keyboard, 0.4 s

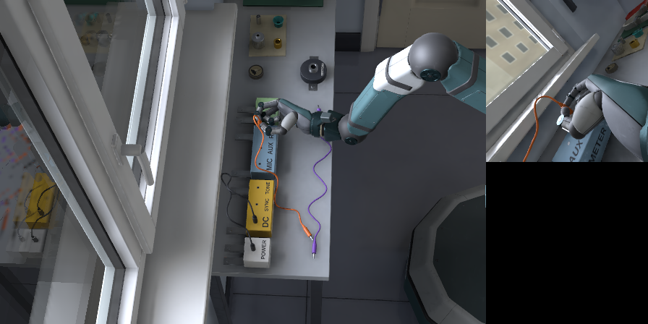R -91 1688 1051, -91 5 -40, -40 5 91, 0, tips 19 37 105, 20 55 107, 7 45 63. Camera 1766, -6 87 49, 100 7 0

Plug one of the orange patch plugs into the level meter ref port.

> d5 f9 s3 i2 l1
